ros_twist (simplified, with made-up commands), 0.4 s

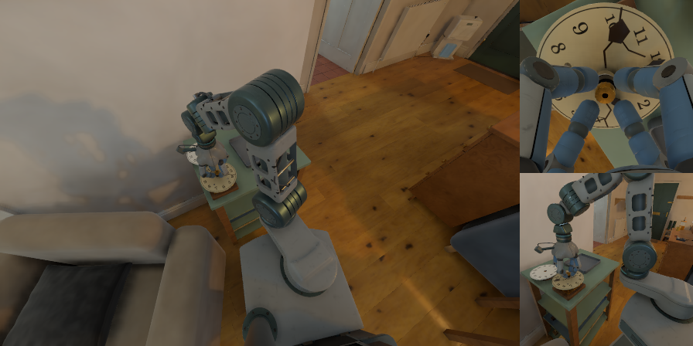R 451 248 108, 0 0 -100, 64 -77 0, 27, tips 0 -23 157, 23 0 157, 0 23 157, -23 0 158. Base. Camera 10 150 712, 55 -10 -83, -17 -98 0

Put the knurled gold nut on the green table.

twist: {linear: {x: -0.002, y: 0.000, z: 0.000}, angular: {x: 0.00, y: 0.00, z: -1.12}}
gripper: {position: 0.014}
thumb: {thumb_x: 0.000, thumb_y: 0.021, thumb_z: 0.000}
index: {index_x: -0.022, index_y: 0.000, index_z: 0.000}
middle: {middle_x: 0.000, middle_y: -0.019, middle_z: 0.000}
ring: {ring_x: 0.026, ring_y: 0.000, ring_z: -0.002}
cmd_vel: {linear: {x: 0.000, y: 0.000}, angular: {z: 0.000}}
